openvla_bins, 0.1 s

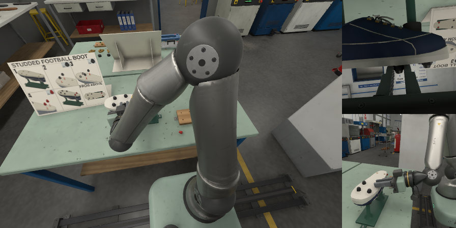R -215 -44 604, -23 -58 78, -97 19 -14, 17. Camera 632, 0 -61 -79

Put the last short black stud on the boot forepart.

128 127 127 126 128 128 73
